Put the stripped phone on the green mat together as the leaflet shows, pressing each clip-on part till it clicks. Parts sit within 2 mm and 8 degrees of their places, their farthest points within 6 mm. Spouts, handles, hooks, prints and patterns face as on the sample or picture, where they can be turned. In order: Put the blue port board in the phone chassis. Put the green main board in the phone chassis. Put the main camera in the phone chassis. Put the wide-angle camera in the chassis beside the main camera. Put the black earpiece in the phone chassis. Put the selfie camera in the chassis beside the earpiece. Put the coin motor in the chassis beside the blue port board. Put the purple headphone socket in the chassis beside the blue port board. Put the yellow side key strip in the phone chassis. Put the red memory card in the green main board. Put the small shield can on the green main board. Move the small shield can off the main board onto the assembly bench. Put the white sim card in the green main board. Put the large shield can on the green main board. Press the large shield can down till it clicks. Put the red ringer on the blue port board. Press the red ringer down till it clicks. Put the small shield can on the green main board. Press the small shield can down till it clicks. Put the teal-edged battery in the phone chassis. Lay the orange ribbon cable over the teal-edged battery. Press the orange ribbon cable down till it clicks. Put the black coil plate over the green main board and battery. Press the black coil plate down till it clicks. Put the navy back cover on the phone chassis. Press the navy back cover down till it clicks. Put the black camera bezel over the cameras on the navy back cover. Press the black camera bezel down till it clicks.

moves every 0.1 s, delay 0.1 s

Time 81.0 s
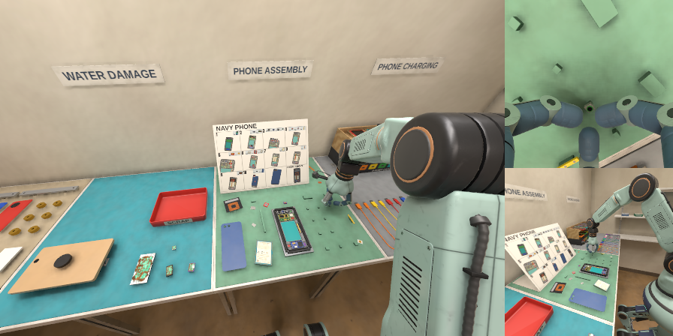C538 R583634362500600500585500553013t500485632i512508633m487507633e563526290

R500503500500494500500
R500505500
R500505500
R500505500
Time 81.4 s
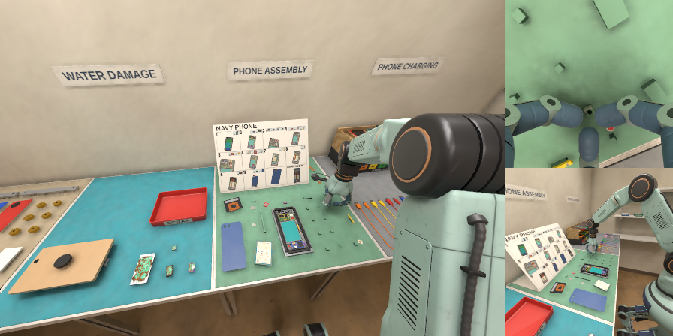C538 R583636362500600500581500559013t500485632i512508633m487507633e563526291

R500505500
R500505500
R500504500
R500503500
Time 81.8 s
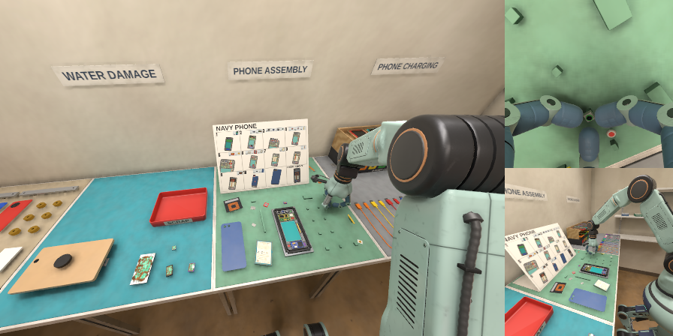C538 R583638362500600500581500559013t500485632i512508633m487507633e563527292

hold
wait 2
Rt500505500i496497500m504497500
hold
Ri496497500m505497500
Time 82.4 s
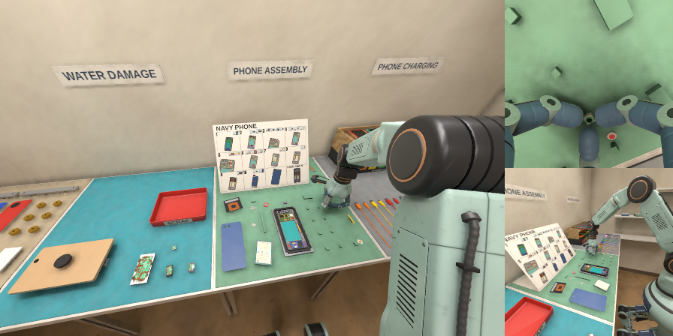C538 R583639362500600500581500559009t500488632i511506633m489506633e563527292

Rt500504501i495497500m505497500
Rt500500499i499500499m501500499
Rt500502498i497498497m503498497
hold
